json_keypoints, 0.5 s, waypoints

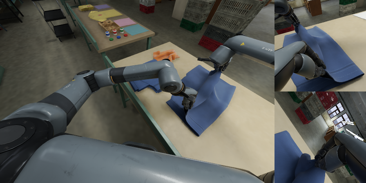R 683 -435 892, 7 -42 -91, 80 -52 30, 0, tips 16 37 124, 24 52 125, 6 52 126, -13 48 121. L 368 -208 881, -31 -30 -90, -70 72 1, 0, tips 15 -39 124, 24 -48 124, 6 -52 125, -13 -48 121. Base. Head 10 55. Camera 122 12 1305, 57 10 -82, 17 -99 0
{"right": {"points": [674.2, -385.6, 1000.6, 675.1, -430.3, 888.8, 691.1, -440.6, 894.9], "thumb": [15.6, 36.6, 124.1], "index": [23.9, 51.7, 125.0], "middle": [5.6, 52.4, 126.3], "ring": [-12.6, 47.5, 121.1]}, "left": {"points": [405.5, -172.2, 989.1, 360.9, -200.8, 881.1, 374.8, -215.2, 881.0], "thumb": [14.9, -39.0, 124.2], "index": [23.6, -48.2, 124.2], "middle": [5.6, -52.3, 125.5], "ring": [-12.6, -47.6, 120.9]}, "base": [0.0, 0.0, 0.000], "head": [0.173, 0.959]}

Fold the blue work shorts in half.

{"right": {"points": [718.4, -330.5, 956.7, 704.7, -400.6, 859.8, 721.7, -409.4, 865.8], "thumb": [22.1, 75.0, 104.5], "index": [22.7, 30.8, 114.6], "middle": [5.6, 37.8, 118.5], "ring": [-13.1, 48.1, 121.1]}, "left": {"points": [440.1, -139.0, 957.9, 379.1, -182.1, 863.5, 393.4, -196.1, 862.8], "thumb": [22.1, -77.0, 104.5], "index": [21.8, -28.2, 113.9], "middle": [5.6, -38.7, 118.3], "ring": [-12.2, -48.3, 120.9]}}
